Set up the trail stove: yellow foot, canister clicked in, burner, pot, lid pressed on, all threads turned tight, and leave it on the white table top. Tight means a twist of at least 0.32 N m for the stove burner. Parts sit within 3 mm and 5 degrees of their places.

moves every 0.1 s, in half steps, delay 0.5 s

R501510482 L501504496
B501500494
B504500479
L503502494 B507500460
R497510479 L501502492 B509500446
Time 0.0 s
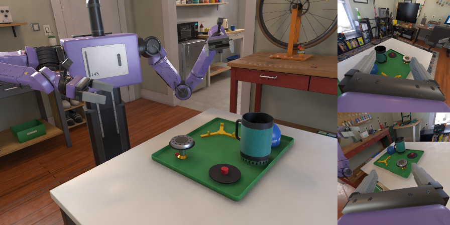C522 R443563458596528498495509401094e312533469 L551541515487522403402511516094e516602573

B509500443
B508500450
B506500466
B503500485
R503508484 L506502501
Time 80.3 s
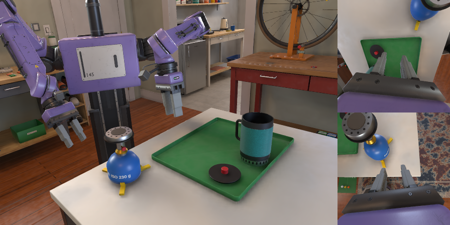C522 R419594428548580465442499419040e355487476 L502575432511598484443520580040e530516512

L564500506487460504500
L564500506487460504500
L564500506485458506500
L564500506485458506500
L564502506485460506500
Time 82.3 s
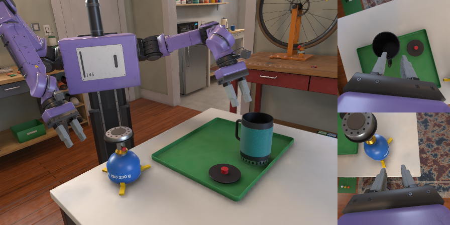C522 R419594428548580465442499419040e355487476 L559574443529588462410511458040e548527542

L532518501
hold
hold
hold
hold
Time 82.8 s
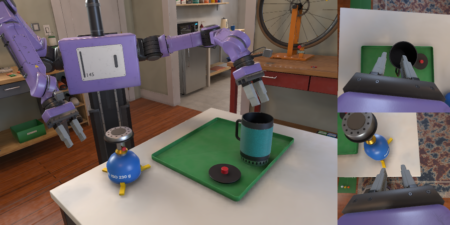C522 R419594428548580465442499419040e355487476 L575577446531585458420499440040e550530547

hold
hold
L505506495
R503500496
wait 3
L506516489
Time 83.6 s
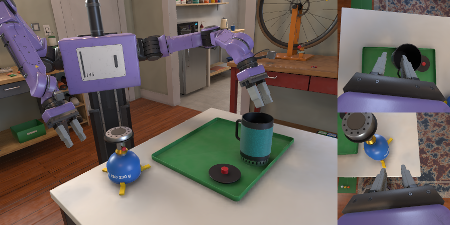C522 R419594428548580465442499419040e355487476 L577577446532585458421499439040e550531547

L507532483
L509550479
L512556478
R503502494 L511550482
L510538486
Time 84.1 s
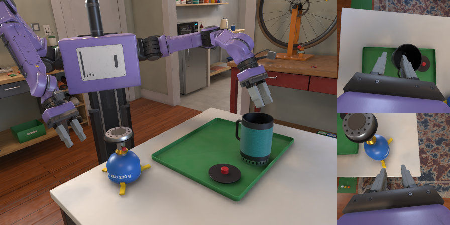C522 R419594428548580465442499419040e355486476 L577578446532585458421499439040e550531547

L506522491
L505514495
hold
hold
hold
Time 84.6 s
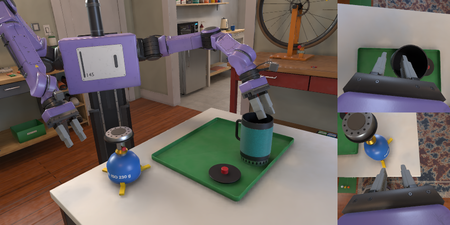C522 R419594428548580465442499419040e355486476 L578588443532585458421500439040e549532542

L505504495502500500460
hold
hold
hold
hold
hold
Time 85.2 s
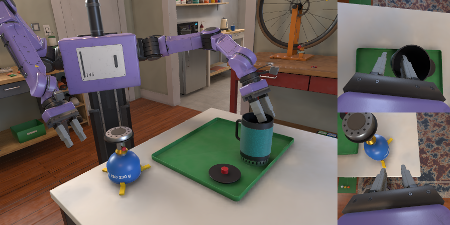C522 R419594428548580465442499419040e355487476 L579589442532585458421499439038e549533542

L503490496
L499472496
L483444491500502500500
L463428488500504500500
L436422481500510500500e505490541
L413428476500518500500
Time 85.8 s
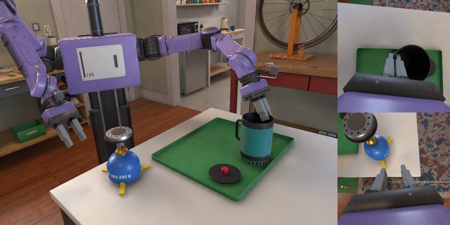C522 R419594428548580465442499419040e355487476 L579589442532585459421500439007e549533542

L399438473500522502500
L393444472500526502500
L389448472500526502500
L387450471500528500500
L387452473500526500500
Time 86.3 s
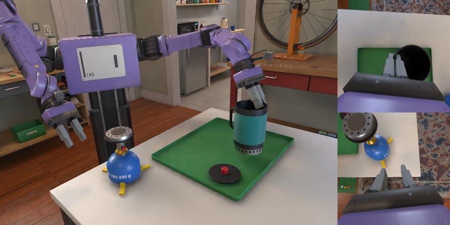C522 R419594428548580465442499419040e355487476 L568574440530585457417500444007e549529542

L387452473500528500500
L385454473500528502500
L385456471500528502500
L385456471500526502500
L385458473500526500500
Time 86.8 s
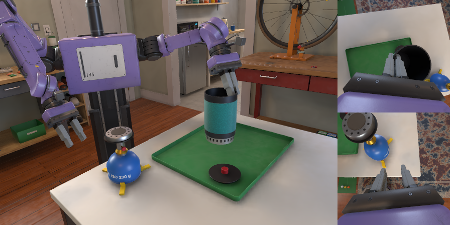C522 R419594428548580465442499419040e355487476 L543561435520585452408500462007e547524538

L385458473500526500500
L383462473500528500500
L383462473500528502500
L381466472500526502500
L381468472500526502500
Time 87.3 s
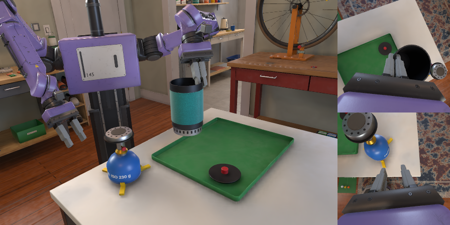C522 R419594428548580465442499419040e355486476 L516551429509585448402500482007e542517529

L379474474502526500500
L383484473500522500500
L391496474500518500500
L418512480
L449522488
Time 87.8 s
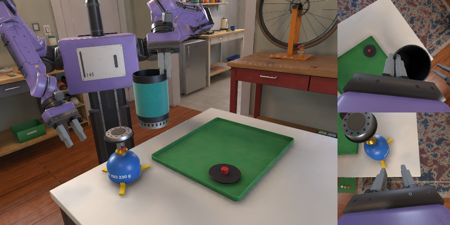C522 R419594428548580465441499419040e355486476 L489542423498585448400500503007e532511518

L479520492500502502500
L493510495
hold
hold
hold
